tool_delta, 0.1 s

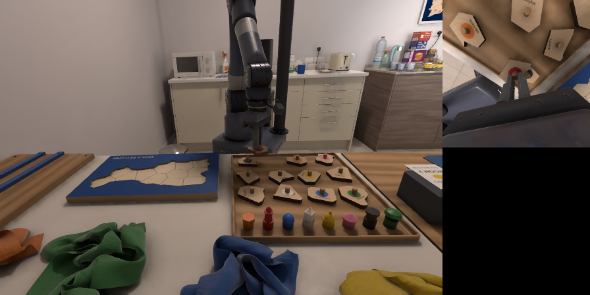R 110 294 685, 1 100 0, -60 0 -80, 10. Base. Camera 1170, -2 40 92, 100 4 0

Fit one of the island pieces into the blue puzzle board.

R475519497500499535490
